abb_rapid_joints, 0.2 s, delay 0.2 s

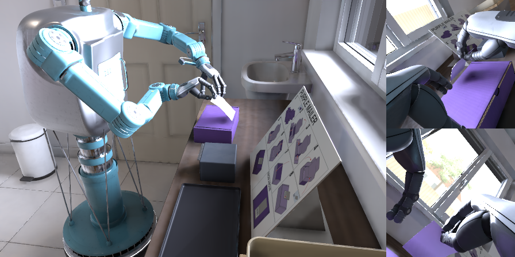R joints 51 3 -88 94 -55 -93 87, 526 46 159, 86 -7 -50, 50 -4 87, 0, tips 15 41 123, 21 52 124, 4 51 125. L joints 68 60 -76 114 64 -33 26, 504 157 122, 4 -31 -95, -81 54 -21, 82, tips 15 2 124, 21 -95 125, 4 -95 125. Torso joints 265. Base. Camera 657 -1038 586, -17 87 -46, 98 18 -4
T_ROB_R: MoveAbsJ [51.2,3.5,-88.0,94.2,-55.1,-93.5,87.5], vmax, fine, tool0;
T_ROB_R: g_MoveTo 0.0;
T_ROB_R: Set_thumb [15.3,40.8,123.5];
T_ROB_R: Set_index [21.1,52.1,124.5];
T_ROB_R: Set_middle [3.8,51.3,124.6];
T_ROB_L: MoveAbsJ [68.4,60.2,-76.2,113.7,64.0,-33.2,26.0], vmax, fine, tool0;
T_ROB_L: g_MoveTo 81.9;
T_ROB_L: Set_thumb [14.7,1.6,124.3];
T_ROB_L: Set_index [21.1,-95.3,125.3];
T_ROB_L: Set_middle [4.1,-95.4,125.1];
Set_torso [265.2];
Set_base [0.0,0.0,0.0];

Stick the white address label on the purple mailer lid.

T_ROB_R: MoveAbsJ [50.2,3.5,-88.7,93.5,-56.1,-93.4,88.5], vmax, fine, tool0;
T_ROB_R: g_MoveTo 0.2;
T_ROB_R: Set_thumb [16.1,49.9,119.7];
T_ROB_R: Set_index [20.2,46.9,122.8];
T_ROB_R: Set_middle [4.2,47.5,122.6];
T_ROB_L: Set_thumb [14.8,1.5,124.4];
T_ROB_L: Set_index [21.0,-95.5,125.3];
T_ROB_L: Set_middle [4.2,-95.6,125.1];
